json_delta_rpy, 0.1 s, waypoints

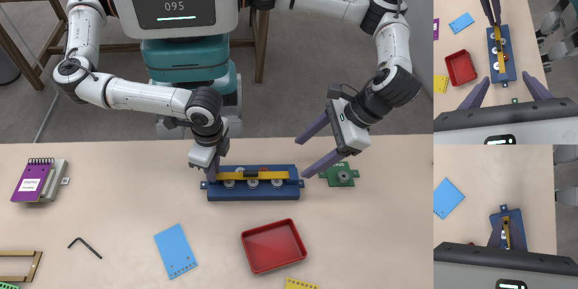R 466 75 70, 0 0 -100, -92 40 0, 17. L 461 307 125, -2 -47 -88, -100 4 0, 90. Base. Camera 851 111 730, -59 -3 -81, 2 100 -5

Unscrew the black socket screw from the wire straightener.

{"right": {"position": {"x": 0.0, "y": 0.4, "z": -0.2}, "rotation": {"roll": 0.0, "pitch": -0.3, "yaw": -38.9}}, "left": {"position": {"x": -0.8, "y": 0.9, "z": 1.0}, "rotation": {"roll": -0.3, "pitch": 0.0, "yaw": 0.5}}, "base": {"forward": 0.5, "left": -0.1, "turn_left": 0.0}}
